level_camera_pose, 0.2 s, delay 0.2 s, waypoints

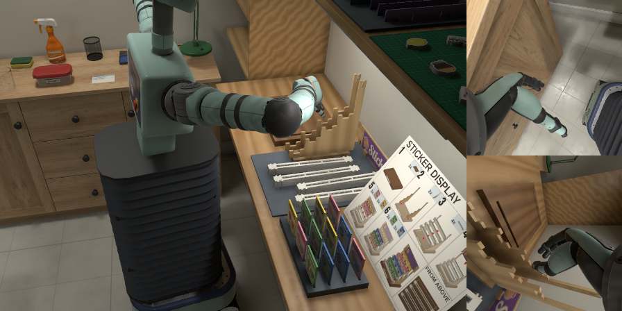R 279 806 1255, 58 80 14, -17 -4 98, 17, tips 13 25 104, 18 54 105, 4 54 106. L -324 1093 1699, -6 82 -57, -9 -57 -81, 81, tips 13 10 103, 18 -89 104, 3 -90 105. Base. Camera 1844, 0 62 79, 100 1 0
R570701564558580514483496598017t500500500i500500500m500500500 L419773675494582443491443419081t500500500i500500500m500500500 B500500500

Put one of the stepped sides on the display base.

R575707567549586510481499598016
